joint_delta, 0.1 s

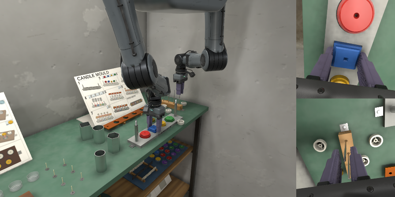R joints -13 -6 35 100 -34 -85 -10, 296 -394 120, 0 0 -100, -17 99 0, 20. L joints -12 -8 -54 71 37 -65 -61, 188 -71 28, 0 0 -100, 98 18 0, 47. Torso joints 727. Base. Camera -460 534 521, 71 -61 -35, -66 -75 0

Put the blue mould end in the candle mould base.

R500499500501500500500500 L499500501499498501500515 B500500500
